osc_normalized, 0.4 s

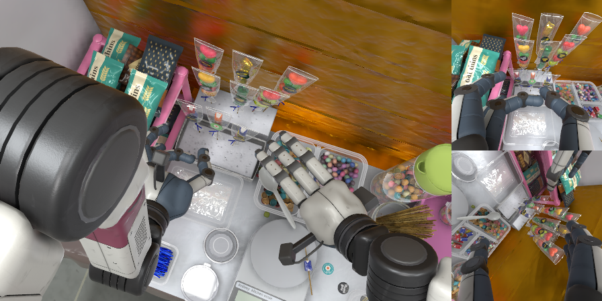R 650 12 302, 41 54 -73, 37 63 68, 126, tips 0 -75 145, 23 74 147, 0 74 147, -23 74 147. L 645 199 263, 81 2 -58, 1 -100 -1, 0, tips 0 31 145, 23 -43 147, 0 16 121, -23 -43 147. Camera 518 83 964, 21 7 -98, 34 -94 1

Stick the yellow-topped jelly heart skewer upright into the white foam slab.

[0.214, 0.136, -0.098, 0.285, -0.111, -0.195, -1.00, 0.000, 0.000, 0.000, 0.000, 0.000, 0.000, 0.000, 0.000, 0.000, 0.000, 0.000, 0.000, 0.283, 0.042, -0.018, 0.012, -0.437, 0.004, 1.00, 0.000, 0.000, 0.000, 0.000, 0.000, 0.000, 0.000, 0.000, 0.000, 0.000, 0.000, 0.000]
